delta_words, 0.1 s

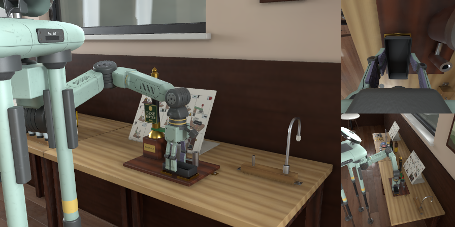R 16 467 1203, -2 100 0, 63 2 77, 57. Base. Camera 522, 0 23 97, 100 2 0

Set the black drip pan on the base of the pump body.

R down 6 tipaway 0 close 5 B500500500
